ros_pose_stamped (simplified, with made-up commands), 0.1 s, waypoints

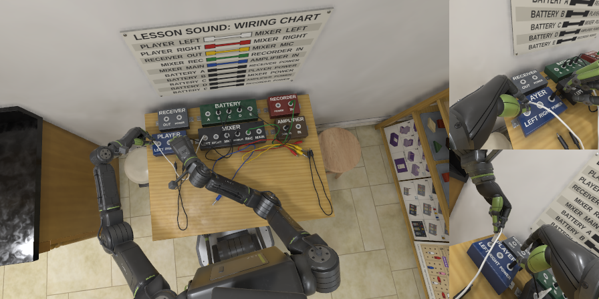R 567 125 961, 45 16 -88, 84 26 48, 5, tips 15 32 124, 16 61 125, 7 44 74, -10 40 66, -22 39 60. L 620 226 935, -20 -58 -79, -95 31 1, 0, tips 14 -39 126, 16 -52 126, 6 -45 65, -10 -42 58, -22 -41 53. Base. Camera 283 -8 1965, 21 -5 -98, -26 -96 0
right_pose: {position: {x: 0.5671, y: 0.1255, z: 0.9606}, orientation: {x: 0.575, y: 0.780, z: 0.205, w: 0.138}}
right_gripper: {position: 0.0052}
right_thumb: {thumb_x: 0.0150, thumb_y: 0.0323, thumb_z: 0.1240}
right_index: {index_x: 0.0157, index_y: 0.0613, index_z: 0.1255}
right_middle: {middle_x: 0.0065, middle_y: 0.0438, middle_z: 0.0741}
right_ring: {ring_x: -0.0097, ring_y: 0.0398, ring_z: 0.0661}
right_little: {little_x: -0.0216, little_y: 0.0389, little_z: 0.0597}
left_pose: {position: {x: 0.6199, y: 0.2257, z: 0.9346}, orientation: {x: 0.557, y: -0.765, z: 0.184, w: 0.265}}
left_gripper: {position: 0.0000}
left_thumb: {thumb_x: 0.0141, thumb_y: -0.0389, thumb_z: 0.1259}
left_index: {index_x: 0.0164, index_y: -0.0523, index_z: 0.1257}
left_middle: {middle_x: 0.0064, middle_y: -0.0447, middle_z: 0.0648}
left_ring: {ring_x: -0.0102, ring_y: -0.0418, ring_z: 0.0581}
left_little: {little_x: -0.0216, little_y: -0.0406, little_z: 0.0529}
base: {forward: 0.0000, left: 0.0000, turn_left: 0.000}

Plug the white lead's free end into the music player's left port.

right_pose: {position: {x: 0.5677, y: 0.1245, z: 0.9607}, orientation: {x: 0.572, y: 0.782, z: 0.205, w: 0.138}}
right_gripper: {position: 0.0056}
right_thumb: {thumb_x: 0.0156, thumb_y: 0.0316, thumb_z: 0.1244}
right_index: {index_x: 0.0156, index_y: 0.0616, index_z: 0.1255}
right_ring: {ring_x: -0.0098, ring_y: 0.0398, ring_z: 0.0661}
right_little: {little_x: -0.0214, little_y: 0.0389, little_z: 0.0598}
left_pose: {position: {x: 0.6200, y: 0.2261, z: 0.9315}, orientation: {x: 0.557, y: -0.767, z: 0.182, w: 0.261}}
left_thumb: {thumb_x: 0.0158, thumb_y: -0.0518, thumb_z: 0.1221}
left_index: {index_x: 0.0180, index_y: -0.0416, index_z: 0.1220}
left_middle: {middle_x: 0.0064, middle_y: -0.0448, middle_z: 0.0644}
left_ring: {ring_x: -0.0103, ring_y: -0.0418, ring_z: 0.0580}
left_little: {little_x: -0.0211, little_y: -0.0406, little_z: 0.0531}
base: {forward: -0.0002, left: 0.0002, turn_left: 0.000}
